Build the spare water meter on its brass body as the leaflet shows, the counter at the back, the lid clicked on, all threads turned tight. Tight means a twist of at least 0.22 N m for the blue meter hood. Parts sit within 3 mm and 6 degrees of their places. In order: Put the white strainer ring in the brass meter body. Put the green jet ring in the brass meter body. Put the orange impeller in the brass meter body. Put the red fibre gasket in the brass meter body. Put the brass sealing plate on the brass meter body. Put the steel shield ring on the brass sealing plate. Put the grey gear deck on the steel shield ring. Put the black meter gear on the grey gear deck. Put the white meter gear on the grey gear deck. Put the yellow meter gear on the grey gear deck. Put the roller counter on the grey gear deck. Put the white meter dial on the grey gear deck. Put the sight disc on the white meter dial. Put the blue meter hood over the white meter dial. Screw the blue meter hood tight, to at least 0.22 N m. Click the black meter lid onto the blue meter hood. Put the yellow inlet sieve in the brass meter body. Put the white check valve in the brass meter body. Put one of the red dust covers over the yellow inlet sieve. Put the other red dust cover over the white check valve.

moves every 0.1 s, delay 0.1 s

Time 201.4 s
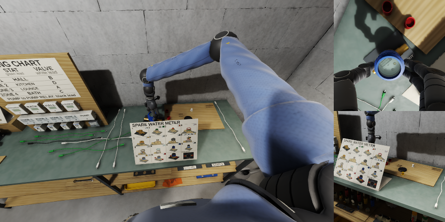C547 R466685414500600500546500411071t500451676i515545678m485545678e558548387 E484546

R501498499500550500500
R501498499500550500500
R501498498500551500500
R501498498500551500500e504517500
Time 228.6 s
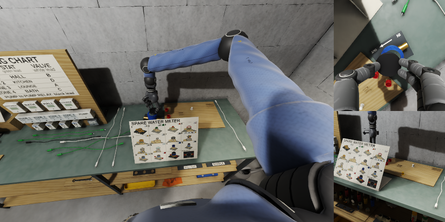C547 R467671415501600499428501570047t500465676i515534678m485534678e563547387 E484546

R496505498
hold
hold
hold
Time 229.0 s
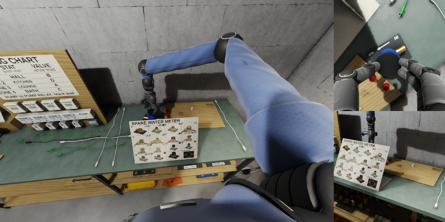C547 R465672414500600500428500570047t500465676i515534678m485534678e562548387 E484546

R498501499
R498504499
R499505499
R500506499
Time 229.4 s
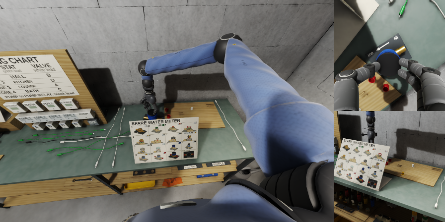C547 R465674415500600500428500570047t500465676i515534678m485534678e562549387 E484546

R500507499
R500508498e498505501
R500511498e497506501
R499515498
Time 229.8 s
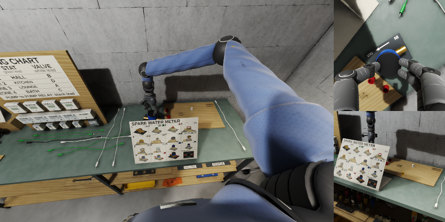C547 R465677415500600500428500570047t500465675i515534678m485534677e561551388 E484546

R500514498
hold
hold
R501505498
